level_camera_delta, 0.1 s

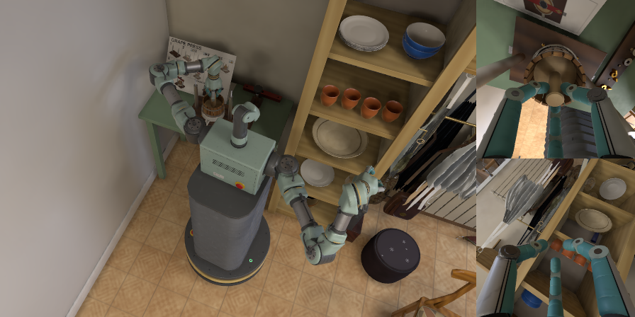R 591 1202 710, 59 56 59, -76 11 65, 30, tips 0 -23 147, 20 11 147, -20 11 147. L -45 1540 1416, 0 100 0, 87 0 49, 22, tips 0 18 147, 17 -10 146, -17 -10 147. Base. Camera 1713, 5 84 55, 100 -6 0

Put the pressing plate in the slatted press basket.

R500500500500500500501t500500500i500501500m500501500 L500528500500500500485t500487494i484509492m517510491 B500500500
